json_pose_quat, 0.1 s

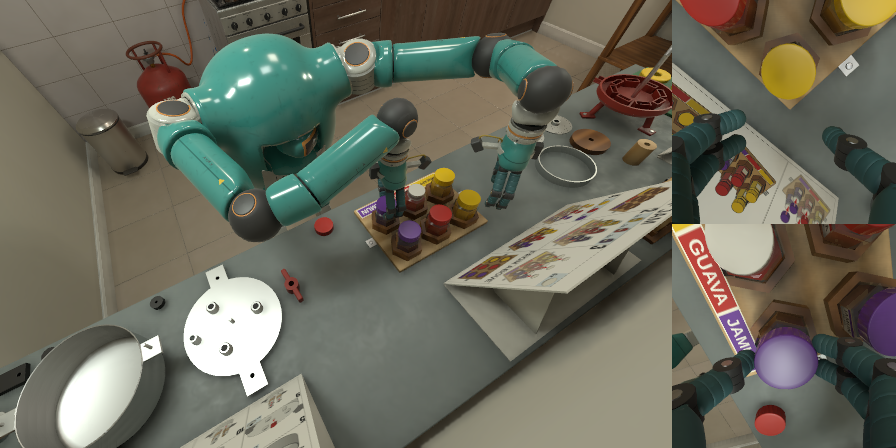R 410 122 891, 0 0 -100, 96 -28 0, 44, tips 0 -31 145, 12 30 146, -12 32 147. L 531 327 931, 4 0 -100, -67 74 -3, 62, tips 0 40 145, 12 -38 146, -12 -39 147. Base. Camera 767 -181 1464, -53 24 -82, 49 87 -6
{"right": {"position": [0.410, 0.122, 0.891], "rotation": [0.002, -0.801, -0.599, -0.001], "gripper": 0.044, "thumb": [0.000, -0.031, 0.145], "index": [0.012, 0.030, 0.146], "middle": [-0.012, 0.032, 0.147]}, "left": {"position": [0.531, 0.327, 0.931], "rotation": [0.019, -0.360, 0.933, -0.008], "gripper": 0.062, "thumb": [0.000, 0.040, 0.145], "index": [0.012, -0.038, 0.146], "middle": [-0.012, -0.039, 0.147]}, "base": [0.000, 0.000, 0.000]}

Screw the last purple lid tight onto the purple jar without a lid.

{"right": {"position": [0.410, 0.122, 0.893], "rotation": [0.003, -0.801, -0.598, -0.001], "gripper": 0.050, "thumb": [0.000, -0.033, 0.145], "index": [0.012, 0.034, 0.146], "middle": [-0.012, 0.036, 0.147]}, "left": {"position": [0.531, 0.326, 0.932], "index": [0.012, -0.039, 0.146]}}
